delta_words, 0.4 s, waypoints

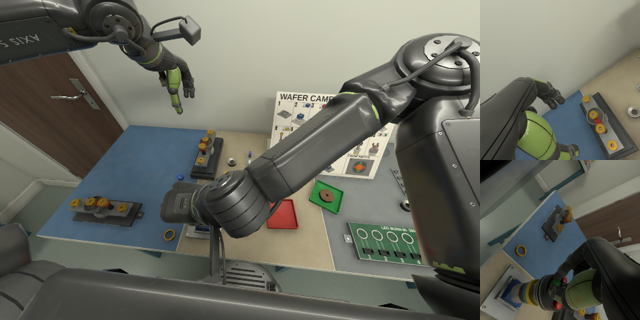R -113 372 142, -3 95 32, -100 -5 6, 0, tips 15 36 124, 16 57 126, 7 45 63, -10 43 55, -22 42 51. L -151 232 400, 0 100 0, -11 0 -99, 63, tips 15 -7 125, 24 -85 126, 6 -86 126, -10 -41 66, -22 -39 60. Base. Head 6 50. Camera 545, 0 77 64, 100 0 0

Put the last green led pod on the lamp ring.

R down 3 away 1 tipnear 10 tipleft 1 open 1t501512496i502488496m500500500r500500500l501499501 L close 1t500500500i500500500m500500500r500500500l500500500
